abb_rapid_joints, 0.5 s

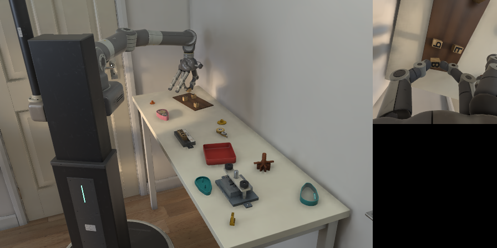R joints -3 88 -75 51 47 100 137, 729 -269 66, -4 3 -100, -81 58 6, 19, tips 0 -21 176, 30 120 160, 0 21 178, -30 120 161. Torso joints 861. Base. Camera -1171 -641 749, 88 19 -43, 18 -98 -5
MoveAbsJ [-2.9,87.5,-75.1,51.5,47.3,99.9,137.5], vmax, fine, tool0;
g_MoveTo 19.0;
Set_thumb [0.0,-21.2,175.8];
Set_index [30.3,120.5,160.5];
Set_middle [0.0,21.2,177.6];
Set_ring [-30.3,120.0,161.1];
Set_torso [861.5];
Set_base [0.0,0.0,0.0];

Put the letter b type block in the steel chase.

MoveAbsJ [-12.4,81.3,-74.7,83.5,49.6,94.5,123.7], vmax, fine, tool0;
g_MoveTo 4.0;
Set_thumb [0.0,-12.0,172.6];
Set_index [30.3,105.6,170.8];
Set_middle [0.0,6.4,172.8];
Set_ring [-30.3,105.5,171.0];
Set_torso [862.3];
Set_base [-0.1,0.0,0.0];
